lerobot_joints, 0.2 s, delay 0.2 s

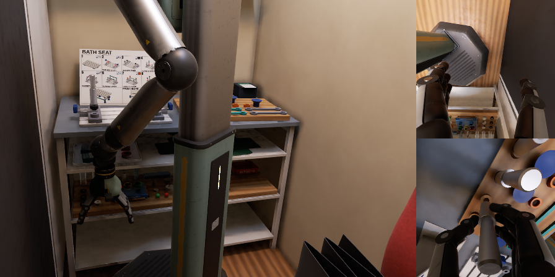R joints 89 86 -123 73 -58 9 -92, 339 -693 942, -1 0 -100, -99 15 1, 26, tips 0 -20 144, 23 15 145, 0 24 147, -23 14 145. L joints -49 2 0 98 0 -48 -131, 75 250 671, 0 2 -100, 66 75 2, 126, tips 0 76 145, 23 -74 147, 0 -74 147, -23 -74 147. Torso joints 901. Base. Camera -645 889 1301, 47 -81 -35, -85 -52 6
{"right_j1.pos": 89.3, "right_j2.pos": 85.9, "right_j3.pos": -123.1, "right_j4.pos": 72.9, "right_j5.pos": -57.7, "right_j6.pos": 8.9, "right_j7.pos": -91.6, "right_grip.pos": 21, "right_thumb_x.pos": 0.0, "right_thumb_y.pos": -20.3, "right_thumb_z.pos": 144.1, "right_index_x.pos": 23.0, "right_index_y.pos": 15.4, "right_index_z.pos": 144.8, "right_middle_x.pos": 0.0, "right_middle_y.pos": 23.6, "right_middle_z.pos": 146.9, "right_ring_x.pos": -23.0, "right_ring_y.pos": 14.3, "right_ring_z.pos": 145.0, "left_j1.pos": -49.3, "left_j2.pos": 1.6, "left_j3.pos": 0.3, "left_j4.pos": 97.6, "left_j5.pos": 0.0, "left_j6.pos": -48.5, "left_j7.pos": -130.6, "left_grip.pos": 100, "left_thumb_x.pos": 0.0, "left_thumb_y.pos": 75.7, "left_thumb_z.pos": 144.9, "left_index_x.pos": 23.0, "left_index_y.pos": -74.1, "left_index_z.pos": 146.5, "left_middle_x.pos": 0.0, "left_middle_y.pos": -74.1, "left_middle_z.pos": 146.5, "left_ring_x.pos": -23.0, "left_ring_y.pos": -74.0, "left_ring_z.pos": 146.5, "t1.pos": 900.6, "forward.pos": 0.0, "left.pos": 0.0, "turn_left.pos": 0.0}

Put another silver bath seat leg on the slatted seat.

{"right_j1.pos": 92.1, "right_j2.pos": 88.4, "right_j3.pos": -117.9, "right_j4.pos": 89.5, "right_j5.pos": -64.6, "right_j6.pos": -0.2, "right_j7.pos": -100.1, "right_grip.pos": 9, "right_thumb_x.pos": 0.0, "right_thumb_y.pos": -13.2, "right_thumb_z.pos": 141.6, "right_index_x.pos": 23.0, "right_index_y.pos": 15.7, "right_index_z.pos": 144.7, "right_middle_x.pos": 0.0, "right_middle_y.pos": 12.5, "right_middle_z.pos": 143.9, "right_ring_x.pos": -23.0, "right_ring_y.pos": 14.7, "right_ring_z.pos": 144.9, "left_j1.pos": -49.2, "left_j2.pos": 1.6, "left_j3.pos": 0.4, "left_j4.pos": 97.6, "left_j5.pos": -0.1, "left_j6.pos": -48.5, "left_j7.pos": -130.6, "left_grip.pos": 100, "left_thumb_x.pos": 0.0, "left_thumb_y.pos": 75.8, "left_thumb_z.pos": 144.9, "left_index_x.pos": 23.0, "left_index_y.pos": -74.1, "left_index_z.pos": 146.5, "left_middle_x.pos": 0.0, "left_middle_y.pos": -74.1, "left_middle_z.pos": 146.5, "left_ring_x.pos": -23.0, "left_ring_y.pos": -74.1, "left_ring_z.pos": 146.5, "t1.pos": 900.6, "forward.pos": 0.0, "left.pos": 0.0, "turn_left.pos": 0.0}
